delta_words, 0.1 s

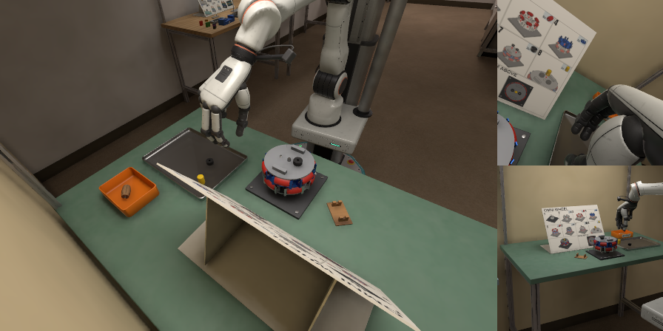R -70 406 530, 1 100 1, -76 1 -64, 34, tips 21 39 177, 33 94 178, 9 94 178, -14 57 94, -30 56 85. Camera 555, -4 71 71, 100 5 0

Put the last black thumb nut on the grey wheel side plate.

R left 46 down 16 away 19 ccw 4 close 1t500500500i500500500m500499500r500500500l501500499
